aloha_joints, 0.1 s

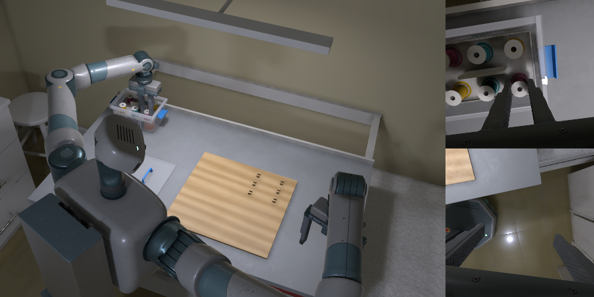R joints 25 113 1 120 -58 101 -151, 333 -502 363, 0 0 -100, 0 -100 0, 128. L joints 89 61 -93 80 -90 86 39, 637 522 89, 0 0 -100, 34 -94 0, 28. Torso joints 679. Base. Camera -430 -724 1431, 57 44 -69, 64 -77 4
[1.556, 1.069, -1.618, 1.394, -1.566, 1.506, 0.675, 0.22, 0.429, 1.968, 0.019, 2.097, -1.010, 1.768, -2.642, 1.00, 0.679, 0.000, 0.000, 0.000]

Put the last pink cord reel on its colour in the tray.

[1.554, 1.069, -1.619, 1.394, -1.566, 1.504, 0.676, 0.34, 0.427, 1.968, 0.020, 2.097, -1.010, 1.768, -2.642, 1.00, 0.679, 0.000, 0.000, 0.000]
